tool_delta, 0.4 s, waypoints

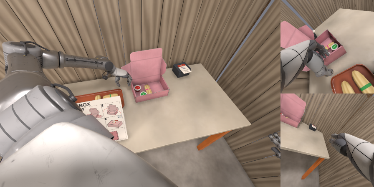R 512 541 79, 5 94 34, 15 -34 93, 36, tips 30 105 101, 29 152 109, 5 162 115, -19 157 105. L -119 665 603, 0 100 0, -97 0 -24, 52, tips 13 -17 134, 25 -85 135, 7 -85 136, -11 -85 132. Base. Head 39 52. Camera 1582, 0 79 62, 100 0 0

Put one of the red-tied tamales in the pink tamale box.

R500500500500500500501t500500499i500503496m500504495r500500501 L511652511500501503501t500500500i500500500m500501500 B500500500
